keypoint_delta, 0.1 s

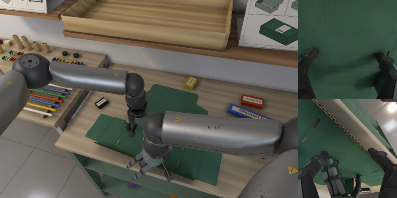R -11 696 323, -2 96 26, -88 11 -47, 77, tips 0 -47 145, 23 102 129, 0 48 147, -23 102 129. L -73 744 466, 1 100 0, -92 0 39, 112, tips 0 67 144, 23 -103 129, 0 -64 146, -23 -103 129. Base. Camera 763, -4 75 66, 100 6 0

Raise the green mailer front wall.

R504498508487504487512499503t500500500m500492499r500500500 L503516499497496500488505504t500498501i500500500m500499502r500500500 B500500500
